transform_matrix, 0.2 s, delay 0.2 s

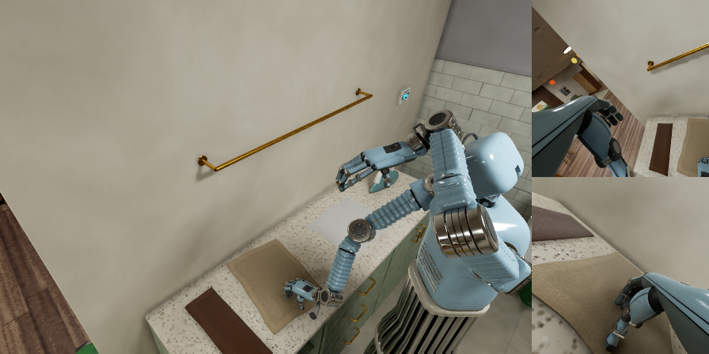R 514 -137 882, 0 0 -100, 70 -71 1, 64, tips 16 49 128, 25 129 127, 7 129 127, -11 130 122, -27 133 106. L 365 -25 1630, 0 0 -100, -100 0 0, 108, tips 16 -23 126, 25 -155 127, 7 -155 127, -11 -156 122, -28 -156 103. Camera 632 714 2171, 2 -82 -58, -100 -2 0
right matrix: 0.713 0.701 0.005 0.514 0.701 -0.713 -0.003 -0.137 0.001 0.005 -1.000 0.882; gripper: 0.064; thumb: 0.016 0.049 0.128; index: 0.025 0.129 0.127; middle: 0.007 0.129 0.127; ring: -0.011 0.130 0.122; little: -0.027 0.133 0.106
left matrix: 0.001 -1.000 -0.001 0.365 -1.000 -0.001 0.000 -0.025 0.000 0.001 -1.000 1.630; gripper: 0.108; thumb: 0.016 -0.023 0.126; index: 0.025 -0.155 0.127; middle: 0.007 -0.155 0.127; ring: -0.011 -0.156 0.122; little: -0.028 -0.156 0.103

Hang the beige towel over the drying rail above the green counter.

right matrix: 0.712 0.702 0.005 0.513 0.702 -0.712 -0.002 -0.137 0.002 0.005 -1.000 0.879; thumb: 0.016 0.050 0.128; middle: 0.006 0.130 0.127; ring: -0.011 0.129 0.122
left matrix: 0.001 -1.000 0.000 0.365 -1.000 -0.001 0.000 -0.025 0.000 0.000 -1.000 1.630
